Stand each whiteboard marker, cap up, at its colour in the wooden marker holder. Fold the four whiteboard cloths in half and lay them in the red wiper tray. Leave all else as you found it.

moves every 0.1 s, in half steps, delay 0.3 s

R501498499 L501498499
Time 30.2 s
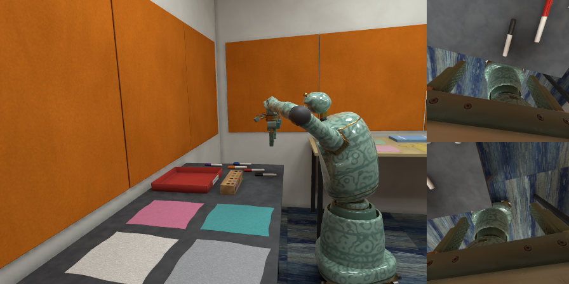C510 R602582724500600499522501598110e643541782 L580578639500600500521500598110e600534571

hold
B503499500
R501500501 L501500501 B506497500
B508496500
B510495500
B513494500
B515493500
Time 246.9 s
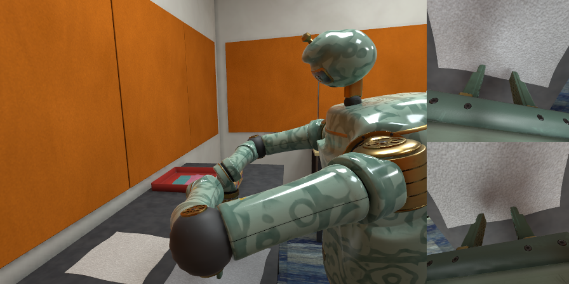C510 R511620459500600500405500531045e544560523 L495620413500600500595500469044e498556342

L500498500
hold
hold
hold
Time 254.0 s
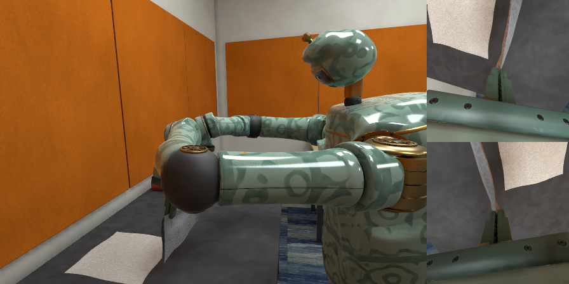C510 R483582468475597508407474527002e539538522 L469582421475597508593526473002e496534346

R446492517504498513500 L448492519503498511500
R445494519503498511500 L449492520503498511500
R445494519503498511500 L449494520506498511500
R448496519503498511500 L451496518504498510500
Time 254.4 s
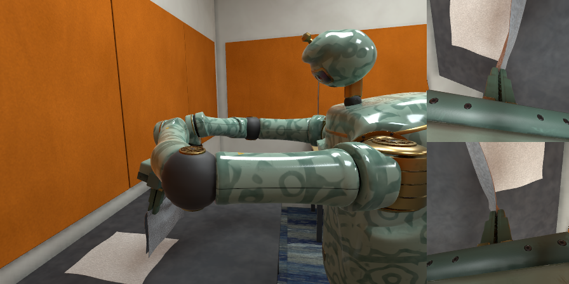C510 R470580472467594510409466525002e538539519 L457580425468594509591534475002e495536351

R458498514501498510500 L459498516503498508500
R466496511501498507500 L468496513503498508500
R477496509501498504500 L479496507
R486498503 L487498504500500503500
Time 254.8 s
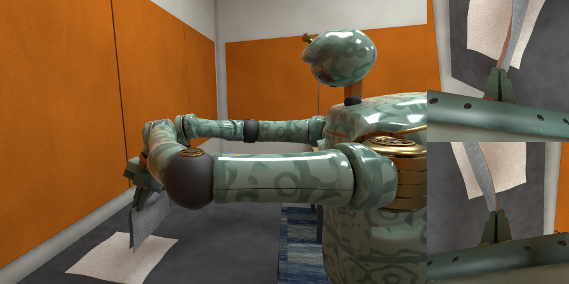C510 R458579476460591511412459523002e536542516 L446580429461592510589540477002e495537357

R494500500500500503500
hold
hold
hold
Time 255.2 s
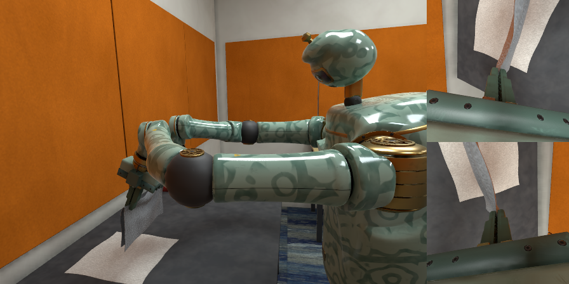C510 R453579477458590511413456522002e534543514 L441579431458590511587543478002e495538360

hold
hold
hold
hold
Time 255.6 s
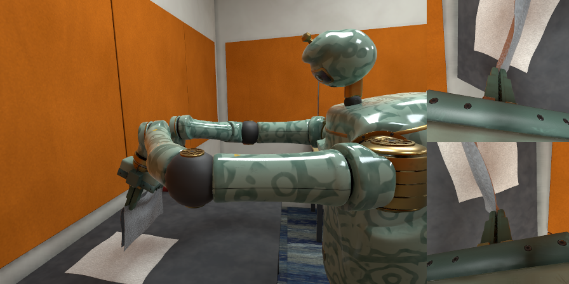C510 R453579477457590511413456522002e535543514 L441579431458590511587543478002e495538360

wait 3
B501496500
B502491500
B503485500
B504478500
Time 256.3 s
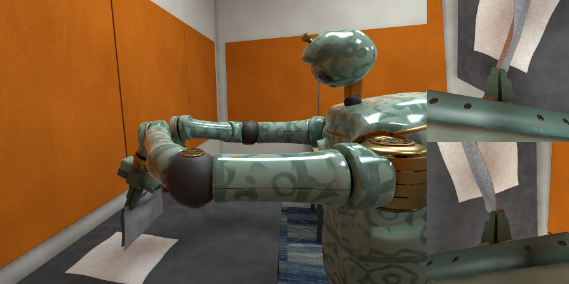C510 R453579478457590511413456522002e535543514 L441579431458590511587543478002e495538360

B505472501
B506467501
R501498501 L501498501 B508462500
B509458500
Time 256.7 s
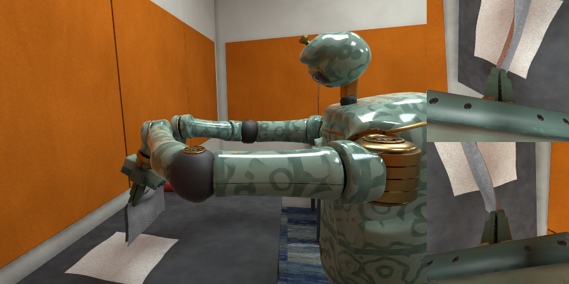C510 R454579485457590511413456522002e535543520 L442579439458590511587543478002e495538367

B509453501
B510448501
B511445501
B511441500
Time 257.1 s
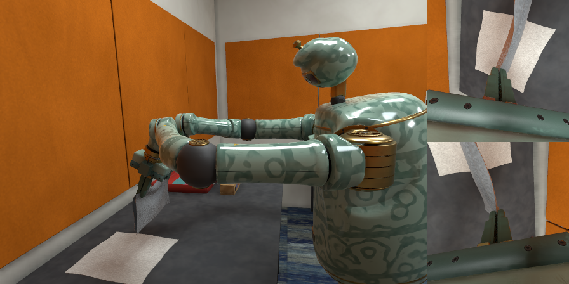C510 R455579501457590511413456522002e536543537 L443579454458590511587543478002e496538384

B512439500
B513435501
B513434501
B513431501
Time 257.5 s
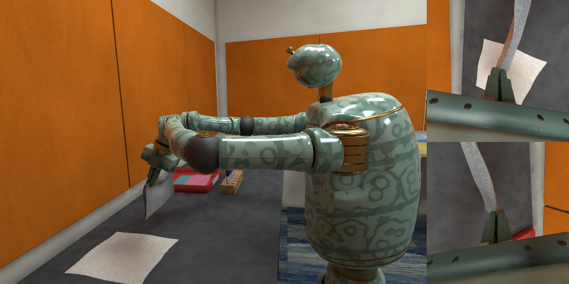C510 R456579529457590511413456522002e537543562 L444579482458590511588543478002e498538408

B514431501
B514430501
B514429501
B513431501
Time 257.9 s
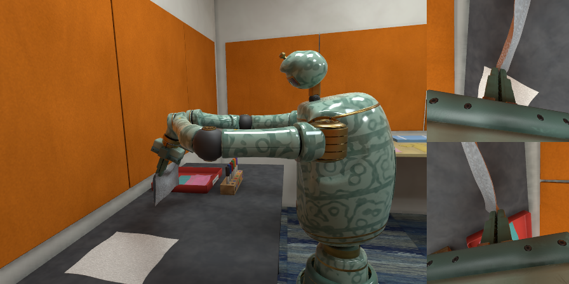C510 R458579559457590511413456522002e538543592 L446579512458590510588543478002e500538438

B513431501
B513432501
B513434500
B513437500
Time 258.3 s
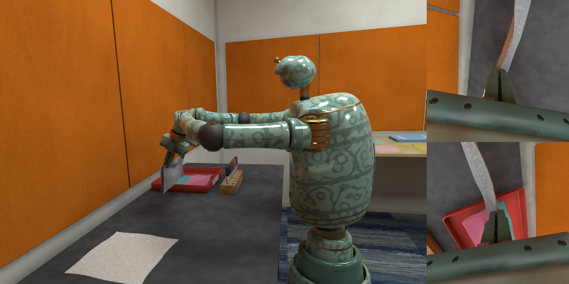C510 R459579586457590510413456521002e540543623 L447579540458590510588543479002e501538470

B512439501
B511443501
L503498497501500501500 B511446501
L501498499 B510450501
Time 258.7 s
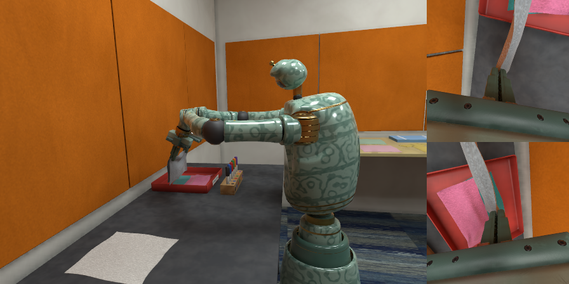C510 R460579620457590510413456521002e541543653 L449579573458590510588543479002e503538500

B509455500
B508459500
B507465501
B506470501
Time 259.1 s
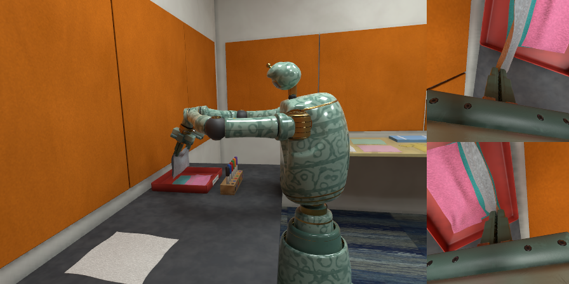C510 R461579643457590510413456521002e542543678 L450579596458590510588544479002e504538523

B505476500
B503482500
B502487500
B501493500
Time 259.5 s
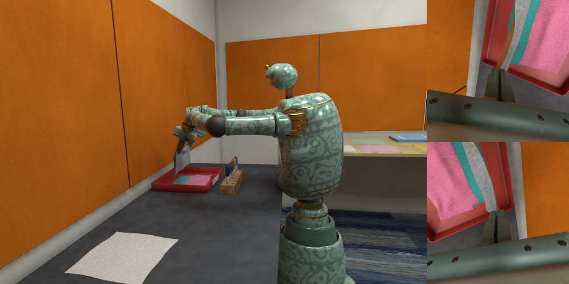C510 R462579658457590510413456521002e543543694 L451579611458590510588544479002e505538540

hold
hold
hold
hold
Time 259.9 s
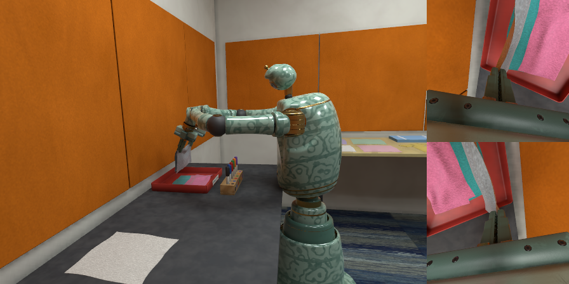C510 R462579663457590510413456521002e543543700 L451579616458590510588544479002e505538546

hold
hold
hold
R499500499 L499500499501500501500
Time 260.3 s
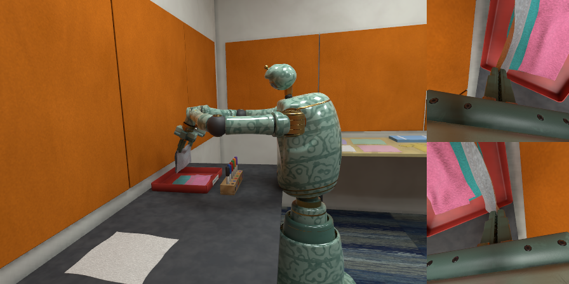C510 R462579663457590510413456521002e543543700 L451579616458590511588544479002e505538546

R496502499501500504500 L496502499501500504500
R490506496501500507500 L490506496501500507500
R486508494501500510500 L484510496501500510500
R482514493503500514500 L480514494503500514500
R479518490504500516500 L479516493504500516500
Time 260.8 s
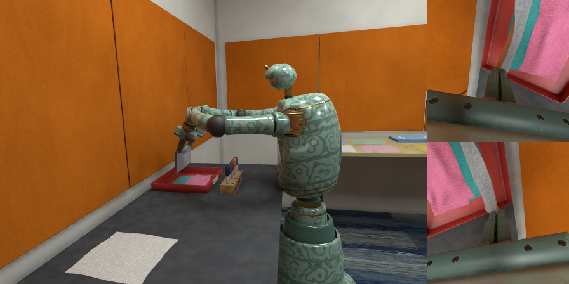C510 R462579663456589511413455521002e543543700 L450580616456589511587545480002e505539545

R479520487504500516500 L480520492506500517500
R483524489504500516500 L482524490504502516500
R489526492501500513500 L487528493503502511500
R494528494500500508500 L494528494503500508500
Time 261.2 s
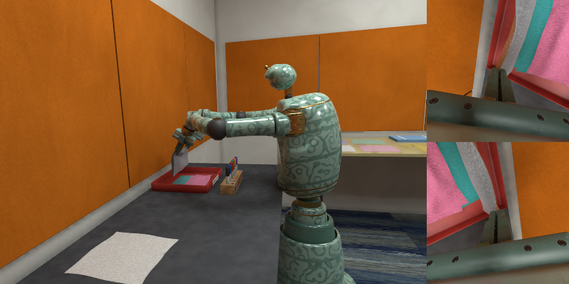C510 R457583661448585513418447520002e542546699 L446583614448585512582553480002e506542543

R503528497501500504500 L504530496
R513530496 L513528496
R518526496 L518526496
R523524494499498499500 L523524494499500499500
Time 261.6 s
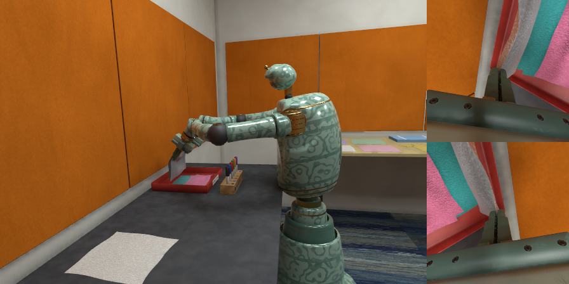C510 R454589659441579514423439519002e543551698 L443589613441579515577561481002e506547540

R525522494500500497500 L525524494
R527522496500500497500 L525524494500500497500
R527522493499500496500 L527522493500500497500
R527522493499500496500 L527520493499500496500
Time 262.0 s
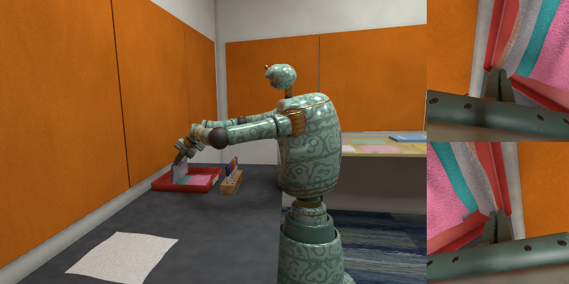C510 R457594658440579515423439519002e544555699 L446595612441579515577561481002e507551537

R528520494499500496500 L527520493497500494500
R528520494499500496500 L528520494499500493500
R528520494499500493500 L530520493500500494500
R530520493499500493500 L530520493499500496500
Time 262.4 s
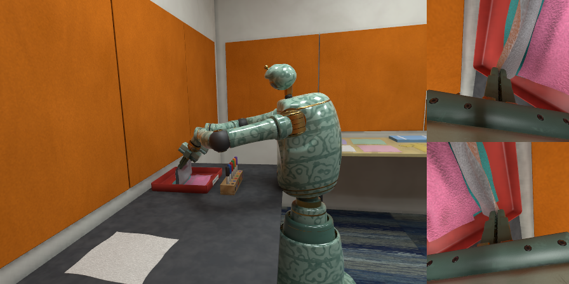C510 R463600657443581514422441519002e546557701 L452601610442581514578559481002e507553535

R531518491499500493500 L530518493497500494500
R530520493499500493500 L530518493497500492500
R530520493499500493500 L530520493499500493500
R530520493499500493500 L530520493499500493500
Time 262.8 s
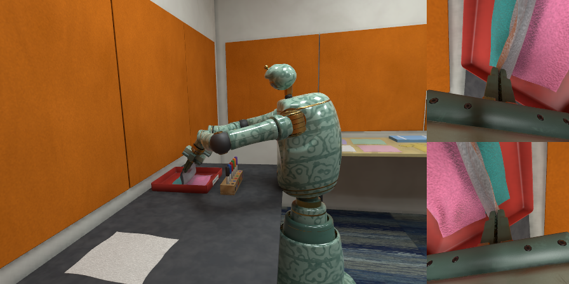C510 R470605656446583513419445520002e547559703 L458606609446583513581556480002e508555533

R530518493499500493500 L530520493499500493500
R528518494499500493500 L530520493499500493500
R527520493499500493500 L530520493499500493500
R530522493499500493500 L528520491497500492500
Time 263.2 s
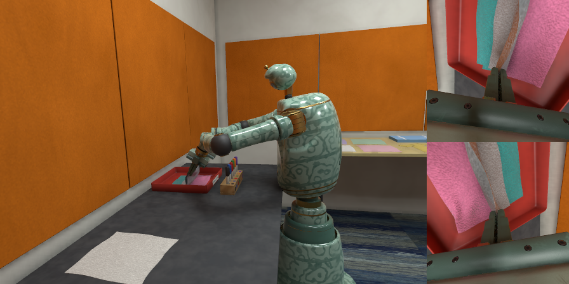C510 R476610654451586512416449520002e549561704 L465610608451586512584551480002e509557531

R530520493499500493500 L528520491497500492500
R528518494499500493500 L528518494499500493500e500500497
R525516494499500493500 L524516496499500493500
R520512494497500494500 L518512496
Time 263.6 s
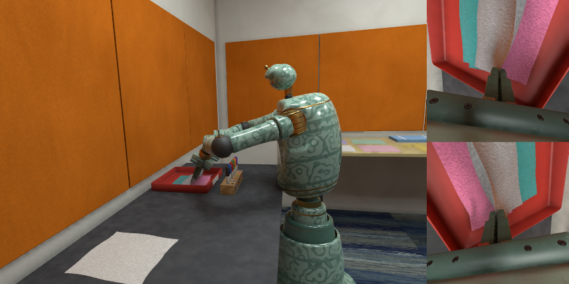C510 R482614653455589511414454521002e550563705 L471615606456589511586546479002e509558530

R513508496499500496500 L514508497499500496500
R507504499 L508504497
R504502499
hold
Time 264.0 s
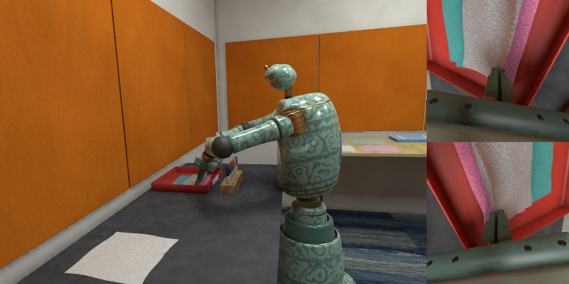C510 R488618652460591510412459521002e551565706 L476619605460591510588542478002e510559529

hold
R500498500
R500498500500500500511 L503498500500500500511
hold
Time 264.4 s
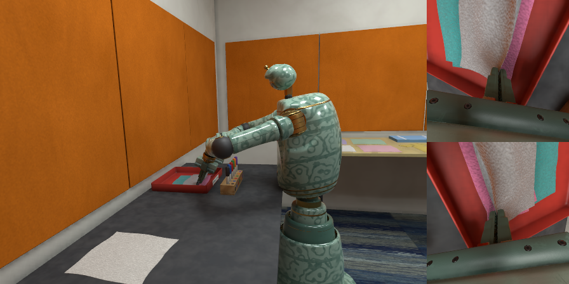C510 R489619651460591510411459521002e551565706 L477619605461591510589540478002e510559529

L500500500
L500500500
R500498500500500500513 L500498500500500500513
hold
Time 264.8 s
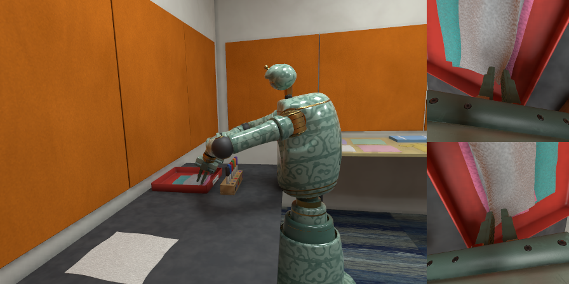C510 R488619651461591510411459521013e551565706 L477619605461591510589540478013e510559529

R503496500 L501496499
R503494500e500490503 L503494500
R503490500 L503490500
R504486499 L504486499
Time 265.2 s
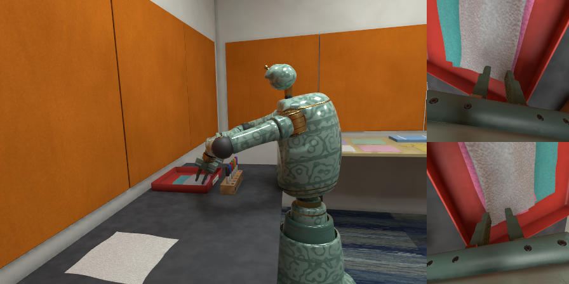C510 R488619651461591510411459521026e551565706 L477619605461592510589540478026e510559529

R504480499 L506480497
R504470499 L506470500
R506462500500500500510 L504462499500500500510
R503452500 L501450499
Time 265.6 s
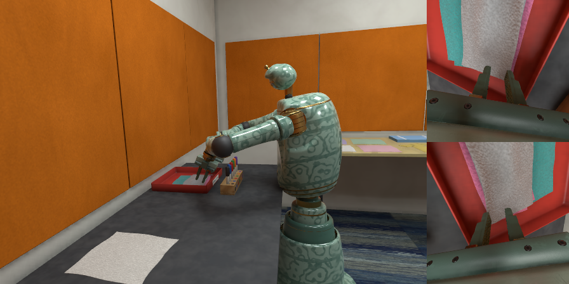C510 R489616651461591510411459521026e551563706 L478617605461591510589540478026e510558529

R500442500500500500510 L500444500499500501510
R496442501 L496442501
R493444501 L494444503
R492452503 L493452501
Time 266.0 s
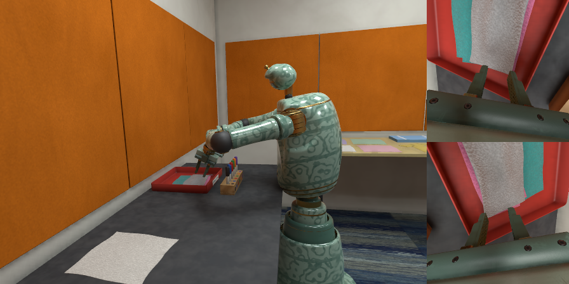C510 R490607651460591510411459521046e550558707 L478607604461591510589541478046e509553528

R492462503 L493462501
R494478500 L496478501
hold
R500498500
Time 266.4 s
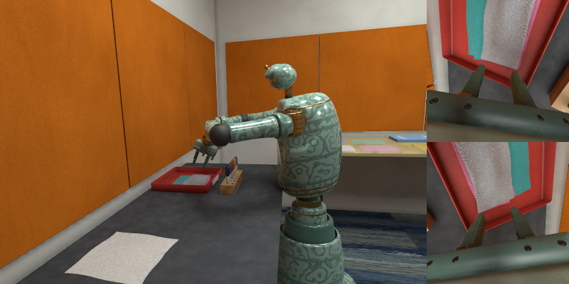C510 R488597651461591510411459521046e548551708 L477597605460591510589541478045e508546528

hold
L501498499
B500503500
B500508500
B501515501
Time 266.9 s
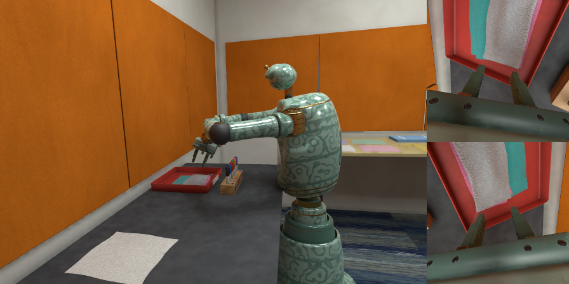C510 R487594652461591510411459521046e548549707 L476594605460591510589541478045e508544529

B501521502
B501526502
B501531502
B501536502
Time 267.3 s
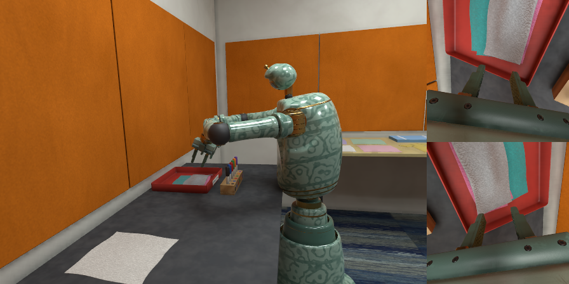C510 R486594647460591509411459521046e547549704 L475594600460591509589541478045e507544525

B502541502
B502546503
B502550503
B502554503
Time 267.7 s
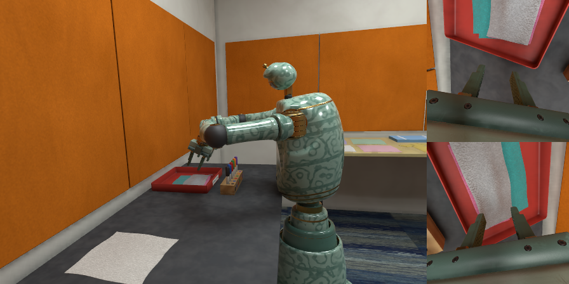C510 R482594632460591509411459520046e543549690 L471594585460591509589541479045e504544511

B502558504
B502560504
B503562504
B503564504
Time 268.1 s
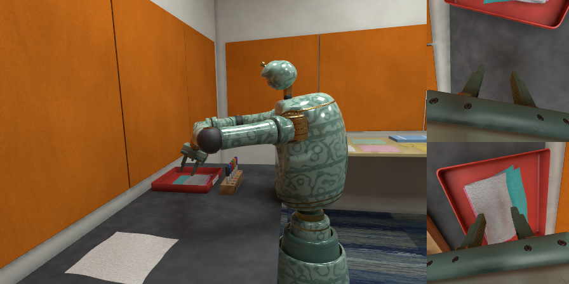C510 R475594608460591509411459520046e536549668 L465594562460591509589541480045e498544489

B502566504
B502567504
B503567504
B503566504
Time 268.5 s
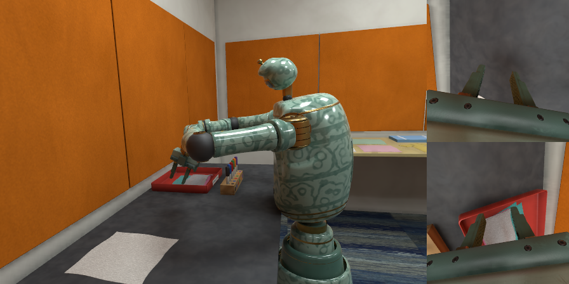C510 R467594579460591508410459518046e527549641 L458594533460591508589541481045e492544461

R501500501 B502566504
B502565504
L501498499 B502563505
B502561504
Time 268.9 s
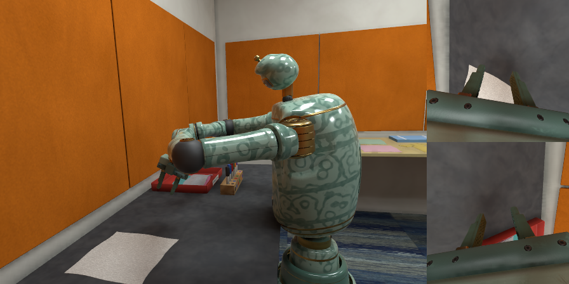C510 R460594549460591508410459517046e519549611 L450594502460591508590541482045e486544431

B503557503
B503555503
B502550504
B501547503
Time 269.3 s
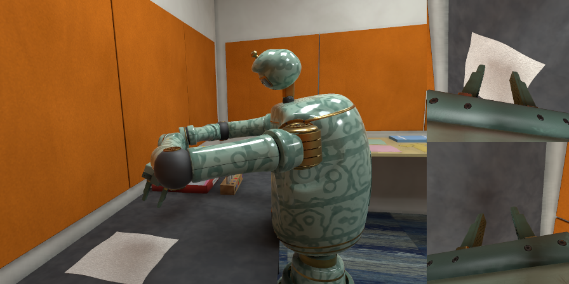C510 R453594520460591507410459516046e511549582 L444594473460591507590541483045e481544402

B501542503
B502537502
B502532502
B501527502
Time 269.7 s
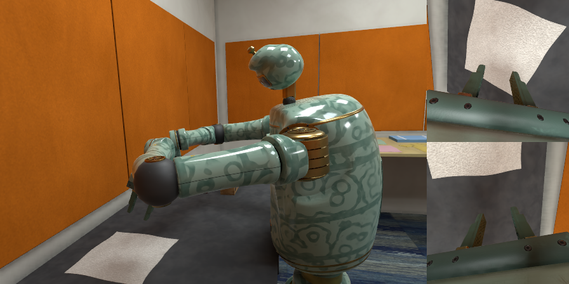C510 R448594499460591507410459515046e505549559 L440594452460591507590541484045e476544378

B500521502
B500515501
B501510500
hold
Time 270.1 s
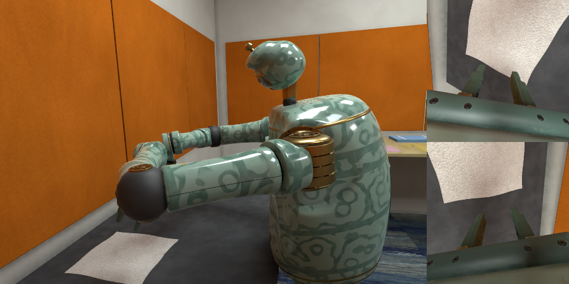C510 R445594484460591507410459515046e501549544 L437595437460591507590541485045e474544363

hold
hold
hold
hold
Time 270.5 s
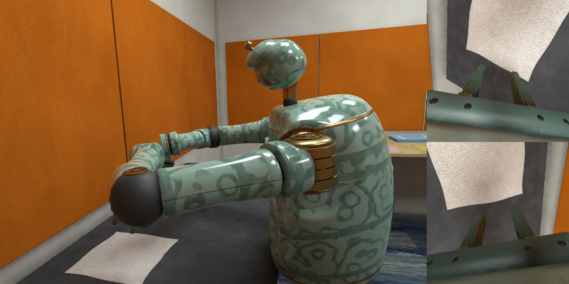C510 R444594479460591507410459515046e500549539 L436595432460591507590541485045e473544358

R499504499500500497500 L497504500500500497500
R497510500499502496500 L494510500499502496500
R496520499497504492500 L490520499499504493500
R492530497497504489500 L483530497497504489500
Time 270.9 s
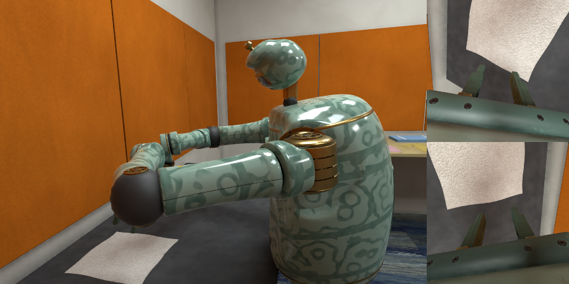C510 R444594479460591507410460515046e500549540 L436595432460591507590541485045e473544358

R487544496497504483500 L477540497496504482500
R483552497496506479500 L472548497496506479500
R483554497494508477500 L469554497494508477500
R483554497494508477500 L469554497494508477500
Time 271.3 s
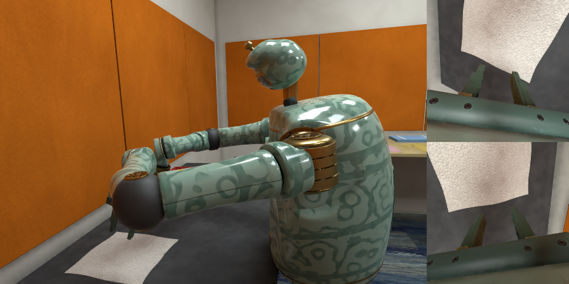C510 R442600479468594506407467518046e499551537 L433600432468594506593533482045e473547360

R483554497494508477500 L469552497494506480500
R484552496494506480500 L470548496494506480500
R487544496494506483500 L473542496496506482500
R490532499497504486500 L480532497496504487500
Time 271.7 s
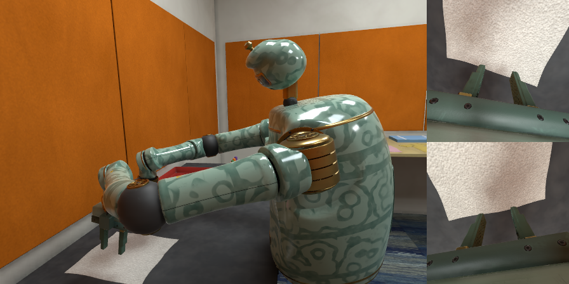C510 R438611478483599504404483523046e497556530 L426611431484599504596517476045e472553367

R493520499499504490500 L487522499497502492500
R497512497 L493512499
R500506500500500500500
R500500500 L501500499500500500500
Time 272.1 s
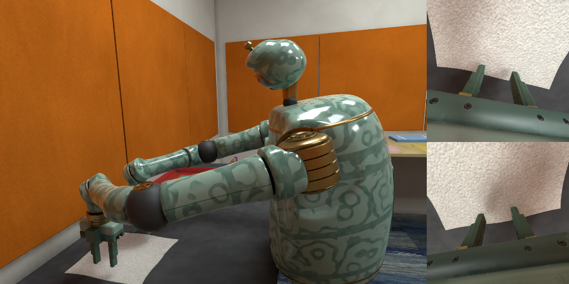C510 R435621478499600500404499528046e494561520 L420621430499600500596501472045e471557378

hold
hold
R501502499 L501502501
R503506500 L501506501
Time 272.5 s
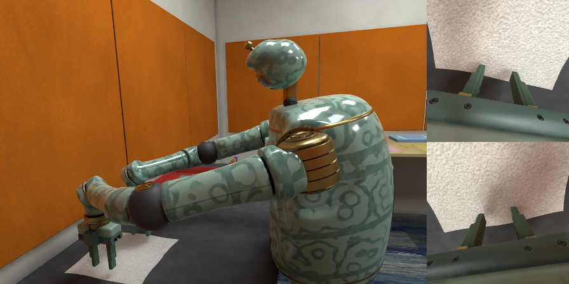C510 R434623478500600500404500529046e494561518 L420623430500600500596500471045e471558381

R503512500 L504514501
R503518500 L507520501
R504516499 L507518501
R503508500 L504510501
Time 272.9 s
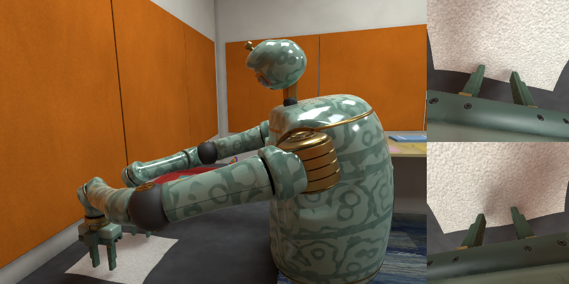C510 R434624478500600500404500529046e494562518 L420624430500600500596500471045e471558381

hold
R500500500
R501500499
hold
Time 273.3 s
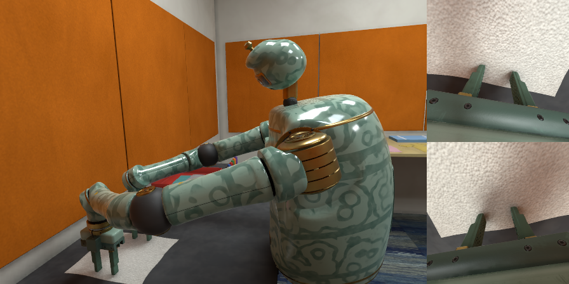C510 R435627477500600500404500529046e495563518 L421627430500600500596500471045e472560381

hold
R501500501 L503502500
R500502500 L503504500
R500504500 L500504500
R501504499 L500504500500500500497
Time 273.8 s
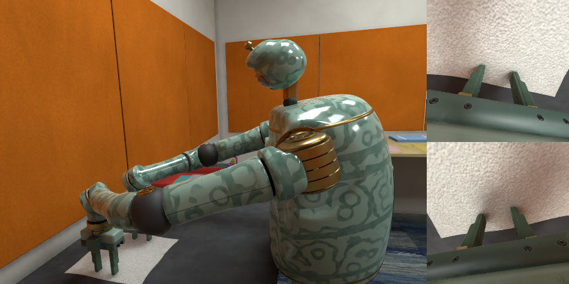C510 R435627477500600500404500529046e495564518 L421627430500600500596500471045e472560381

R501506499500500500497 L500506500
R501506499500500500493 L500506500500500500495
hold
R499506501500500500493 L500506500500500500493
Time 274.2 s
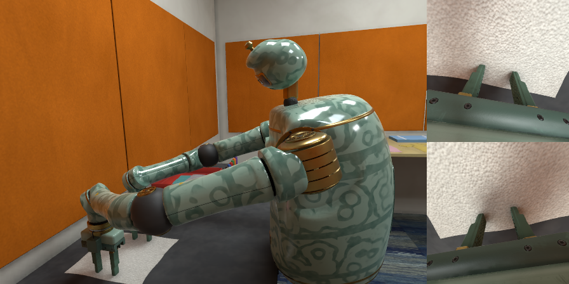C510 R435627477500600500404500529046e495564517 L421628430500600500596500471043e472561382

hold
R499504501500502500492 L500504500500500500492
hold
R499504501500500500493 L499506499500500500493
